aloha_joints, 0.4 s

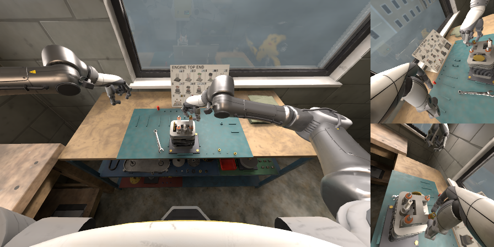R joints 56 47 -59 127 54 -66 32, 553 -30 207, 0 2 -100, 56 83 2, 9, tips 17 33 122, 18 69 124, 7 47 79, -11 44 71. L joints 84 89 -88 129 77 -40 31, 580 286 297, 0 0 -100, -81 58 0, 13, tips 16 -30 123, 18 -72 124, 7 -47 80, -11 -44 71. Torso joints 825. Base. Head 0 50. Camera 132 -1 669, 64 0 -77, 0 -100 0
[1.458, 1.559, -1.530, 2.257, 1.344, -0.701, 0.537, 0.13, 0.016, -0.030, 0.123, 0.018, -0.072, 0.124, 0.007, -0.047, 0.080, -0.011, -0.044, 0.071, 0.976, 0.818, -1.035, 2.212, 0.950, -1.146, 0.565, 0.08, 0.017, 0.033, 0.122, 0.018, 0.069, 0.124, 0.007, 0.047, 0.079, -0.011, 0.044, 0.071, 0.825, 0.000, 0.000, 0.000, -0.002, 0.873]

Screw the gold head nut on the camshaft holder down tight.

[1.458, 1.560, -1.530, 2.257, 1.345, -0.701, 0.536, 0.12, 0.016, -0.030, 0.123, 0.018, -0.072, 0.124, 0.007, -0.047, 0.080, -0.011, -0.044, 0.071, 1.139, 0.774, -1.002, 1.884, 1.795, -1.189, -0.673, 0.08, 0.017, 0.033, 0.123, 0.018, 0.069, 0.123, 0.007, 0.047, 0.080, -0.011, 0.043, 0.071, 0.824, 0.000, 0.000, 0.000, -0.001, 0.873]
